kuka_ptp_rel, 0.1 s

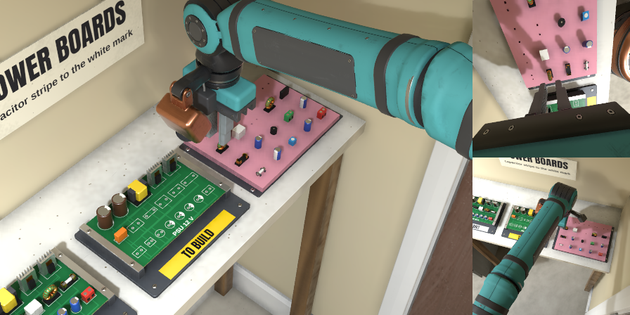R joints 2 13 94 0 73 -100, 778 -22 49, 0 1 -100, -99 -14 0, 18. Camera 174 539 873, 48 -48 -73, -68 -73 3

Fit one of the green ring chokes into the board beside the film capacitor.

; hold
